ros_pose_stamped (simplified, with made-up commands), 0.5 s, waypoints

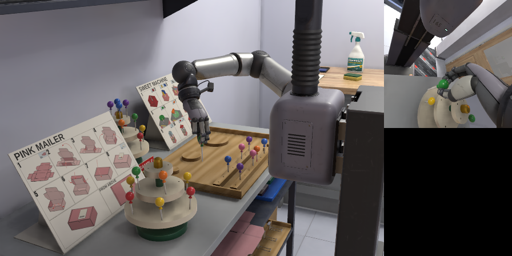R 344 -28 246, 0 -1 -100, -71 70 -1, 18, tips 12 25 104, 20 56 105, 5 54 105, -8 36 47. Base. Camera -163 1025 676, 43 -84 -32, -90 -44 -3
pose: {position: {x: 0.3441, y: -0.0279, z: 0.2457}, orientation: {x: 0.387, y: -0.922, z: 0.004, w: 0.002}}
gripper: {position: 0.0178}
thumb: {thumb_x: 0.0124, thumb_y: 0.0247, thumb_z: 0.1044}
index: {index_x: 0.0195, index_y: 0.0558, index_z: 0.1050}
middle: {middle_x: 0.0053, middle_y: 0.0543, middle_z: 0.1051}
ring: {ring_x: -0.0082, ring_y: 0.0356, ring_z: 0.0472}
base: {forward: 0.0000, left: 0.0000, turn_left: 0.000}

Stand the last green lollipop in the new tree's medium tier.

pose: {position: {x: 0.3842, y: 0.0437, z: 0.2478}, orientation: {x: 0.400, y: -0.917, z: 0.002, w: -0.002}}
gripper: {position: 0.0031}
thumb: {thumb_x: 0.0138, thumb_y: 0.0439, thumb_z: 0.0981}
index: {index_x: 0.0186, index_y: 0.0468, index_z: 0.1026}
middle: {middle_x: 0.0043, middle_y: 0.0453, middle_z: 0.1016}
ring: {ring_x: -0.0082, ring_y: 0.0352, ring_z: 0.0475}
